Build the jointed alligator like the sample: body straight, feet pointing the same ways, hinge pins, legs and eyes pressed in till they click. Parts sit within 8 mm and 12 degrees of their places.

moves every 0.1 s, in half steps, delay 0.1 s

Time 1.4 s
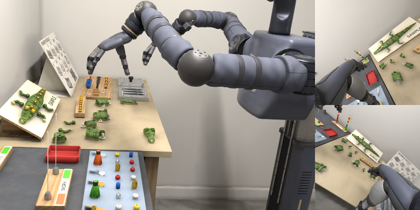C516 R507567634500600500401500487096t515488623i521606624m504606625r487607622l472604602e587521697 L465560544500600500599500513096t515512623i521394624m504394625r487393622l472396602e528540481

hold
R500496500 L500496500
R500484500e500484500 L500484500e500484500
R500468500e500466500 L500468500e500466500
R500454500e500456500 L502454500e500456500
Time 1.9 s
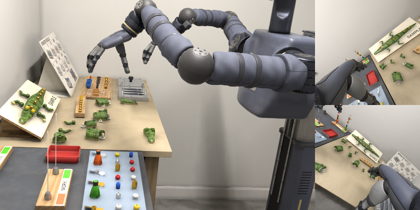C516 R507563634500600500401500487096t515488623i521606624m504606625r487607622l472604602e587518697 L465556545500600500599500513096t515512623i521394624m504394625r487393622l472396602e528536482

R502446498e500458500 L502446498e500452502
R502452498e500460500 L500452498e500458502
R500458500e500460500 L500458500e500460500
R498462500e500460500 L500462500e500460500
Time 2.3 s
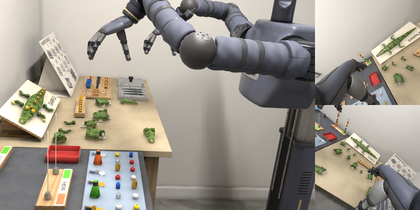C516 R508554634500600500401500487096t515488623i521606624m504606625r487607622l472604602e587511696 L465547544500600500599500513096t515512623i521394624m504394625r487393622l472396602e528529482

R500464500e500462500 L500462500e500462500
R500460500e500462500 L500462500e500462500
R500462500e500462500 L500464500e500462500
R500466500e500462500 L500466500e500464498
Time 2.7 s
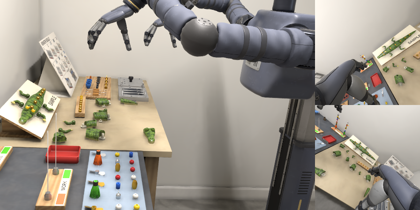C516 R507544634500600500401500487096t515488623i521606624m504606625r487607622l472604602e587500696 L465538544500600500599500513096t515512623i521394624m504394625r487393622l472396602e528518482

R500474498e500464500 L500474500e500468498
R500486498e500478500 L500486500e500482498
Re500494502
hold
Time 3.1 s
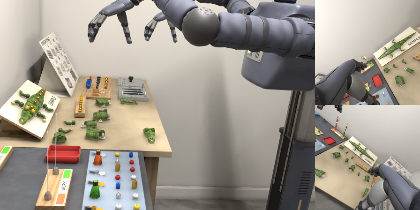C516 R507541634500600500401500487096t515488623i521606624m504606625r487607622l472604602e587496697 L465534544500600500599500513096t515512623i521394624m504394625r487393622l472396602e528514481

hold
hold
hold
B500500496
B500500490
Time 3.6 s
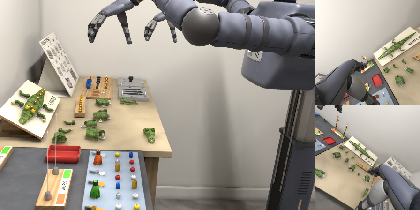C516 R507541634500600500401500487096t515488623i521606624m504606625r487607622l472604602e588496697 L465534544500600500599500513096t515512623i521394624m504394625r487393622l472396602e527514482

B500500481
B500500473
R501500504 B500500465
B500500458
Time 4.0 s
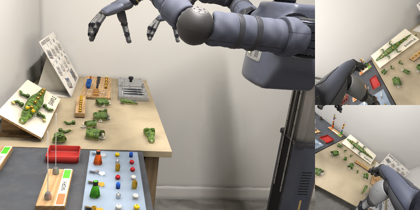C516 R511541639500600500400500492096t515488623i521606624m504606625r487607622l472604602e594496698 L464534552500600500600500508096t515512623i521394624m504394625r487393622l472396602e524514486

L502500502 B500500451
R502500500 B500500444
L502500502 B500500439
B500500434
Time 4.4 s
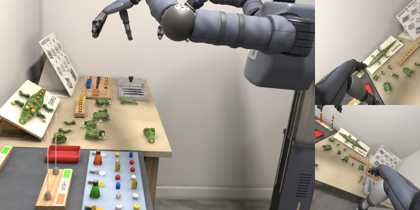C516 R525541656500600500400500509096t515488623i521606624m504606625r487607622l472604602e620495700 L464534578500600500600500491096t515512623i521394624m504394625r487393622l472396602e511514505

R502500500 B500500429
B500500425
L502498500 B500500422
R502498500 B500500419
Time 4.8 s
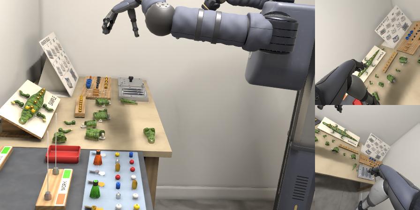C516 R548541674500600500405500530096t515488623i521606624m504606625r487607622l472604602e651495695 L471534610500600500595500470096t515512623i521394624m504394625r487393622l472396602e500514530

B500500417
B500500416
B500500416
B500500417
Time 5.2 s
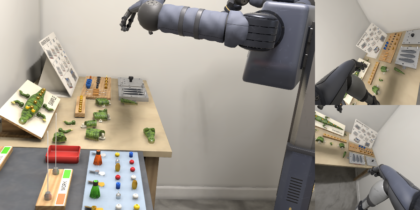C516 R577541688500600500415500553096t515488623i521606624m504606625r487607622l472604602e683495682 L488534645500600500585500447096t515512623i521394624m504394625r487393622l472396602e496514561

R500500498 B500500419
B500500421
B500500423
B500500427
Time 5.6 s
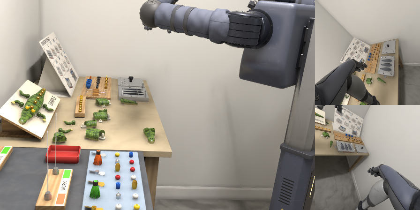C516 R605541693500600500428500570096t515488623i521606624m504606625r487607622l472604602e703495668 L508534671500600500572500430096t515512623i521394624m504394625r487393622l472396602e497514583

B500500432
B500500438
B500500443
B500500449
